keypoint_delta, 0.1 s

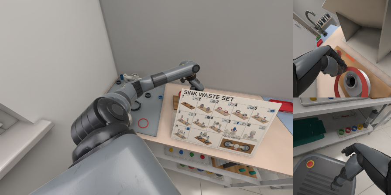R 152 983 -51, -52 85 8, 78 43 46, 96, tips 17 -13 122, 29 106 123, 6 107 125, -18 107 121. L 329 488 487, 0 100 1, -91 0 41, 0, tips 16 -40 124, 24 -50 125, 6 -52 125, -14 -42 57. Base. Head 54 46. Camera 1420, 0 72 70, 100 0 0

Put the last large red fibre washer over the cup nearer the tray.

R500500500t500500500i500500500m500500500r500500500 L505513495501500501500500499t502488496i499505498m500506497r500500500 B500500500 E499500
